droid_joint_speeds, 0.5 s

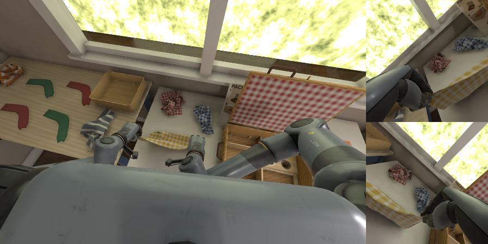R joints 47 34 -115 124 -5 -103 128, 307 -27 966, 12 -7 -99, 98 -13 13, 0, tips 16 46 122, 24 53 126, 6 47 123, -14 43 56. L joints -19 79 -50 129 -32 -42 94, 337 254 968, 12 3 -99, -99 12 -11, 0, tips 14 -43 122, 24 -54 124, 6 -51 122, -14 -43 57. Torso joints 866. Base. Head 6 63. Camera 113 6 1601, 45 5 -89, 10 -99 0

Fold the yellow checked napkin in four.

[-0.12, -0.13, -0.13, -0.16, -0.09, -0.02, 0.11, 1.00, 0.000, 0.000, 0.000, 0.000, 0.000, 0.000, 0.000, 0.000, 0.000, 0.000, 0.000, 0.000, -0.17, -0.10, -0.01, -0.16, -0.33, 0.08, 0.18, 1.00, 0.000, 0.000, 0.000, 0.000, 0.000, 0.000, 0.000, 0.000, 0.000, 0.000, 0.000, 0.000, 0.001, 0.000, 0.000, 0.000, 0.00, 0.00]
